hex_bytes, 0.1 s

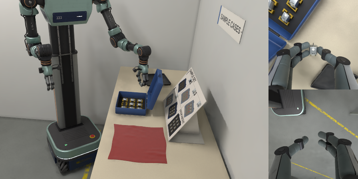R -485 718 1320, 0 100 0, 53 0 -85, 23, tips 0 -21 145, 12 20 147, -12 20 147. L 93 758 1505, 0 100 0, -56 0 83, 17, tips 0 17 145, 12 -16 146, -12 -16 147. Base. Camera 845, 3 47 88, 100 -5 0

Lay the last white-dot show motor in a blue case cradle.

800800800800800800D0B80080080080080080080080080090E77B7FD7FA801902FBE800800800800800800800800800800800800
